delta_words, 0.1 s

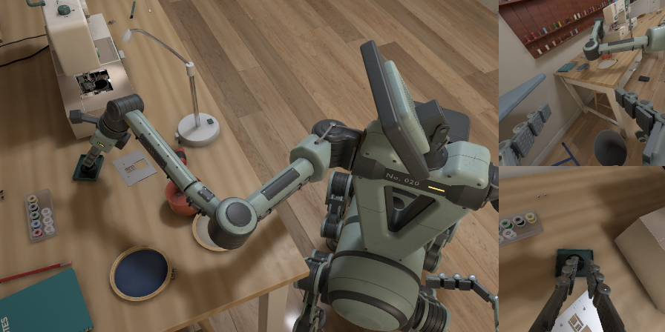R -407 874 756, -56 82 14, 24 0 97, 17. L 289 749 302, -92 30 24, 31 22 93, 116. Camera 913, -1 77 64, 100 1 0

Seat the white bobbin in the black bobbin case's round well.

R right 12 up 29 near 4 cw 1 L right 0
